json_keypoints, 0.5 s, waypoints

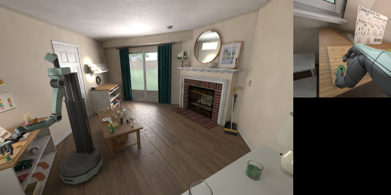R 634 -182 62, 32 -1 -95, -2 -100 0, 25, tips 23 26 129, 22 87 131, 8 53 89, -13 49 79. Base. Camera 1353 1292 853, -94 -16 -29, -15 99 -4
{"arm": {"points": [595.5, -180.9, 175.6, 634.9, -159.3, 62.1, 634.0, -204.1, 62.1], "thumb": [22.7, 25.7, 128.6], "index": [22.4, 86.7, 130.6], "middle": [7.9, 52.6, 89.2], "ring": [-13.3, 48.6, 79.2]}, "base": [0.0, 0.0, 0.000]}

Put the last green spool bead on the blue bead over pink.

{"arm": {"points": [595.4, -180.9, 150.7, 634.7, -159.7, 37.2, 633.8, -203.7, 37.2], "thumb": [23.1, 25.9, 128.8], "index": [22.4, 86.3, 130.6], "middle": [7.9, 52.7, 88.8], "ring": [-13.3, 48.7, 79.0]}}
